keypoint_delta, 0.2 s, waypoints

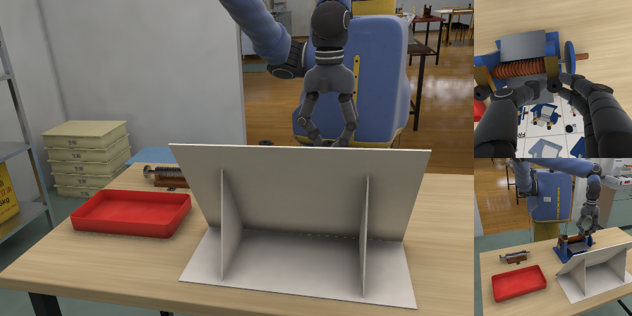R 189 319 854, 0 100 -1, 90 -1 -43, 20, tips 0 -22 176, 15 20 178, -15 21 178. Camera 492, -3 38 93, 100 7 0

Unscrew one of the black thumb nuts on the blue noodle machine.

R501499499509500483487500516t500514495i500487496m500489496
